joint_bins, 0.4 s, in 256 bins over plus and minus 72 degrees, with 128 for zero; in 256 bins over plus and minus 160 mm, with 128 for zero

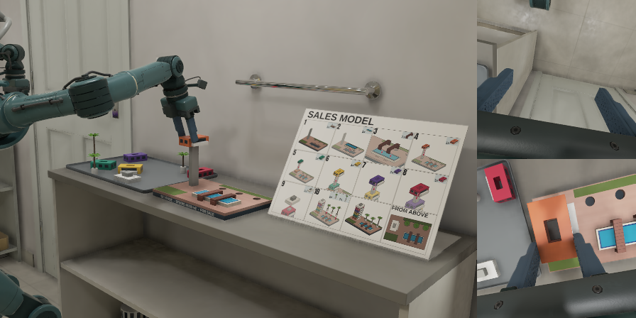R joints 127 72 -114 91 -85 84 20, 497 -451 971, 31 -2 -95, -4 -100 0, 45. L joints -15 125 35 126 -54 82 -131, 324 262 985, 0 0 -100, 0 100 0, 110. Torso joints 270. Base. Camera -482 -1540 1216, 72 66 -21, 68 -74 2

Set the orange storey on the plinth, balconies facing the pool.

123 131 119 133 124 114 130 83 128 128 128 128 128 128 128 255 129 128 128 128
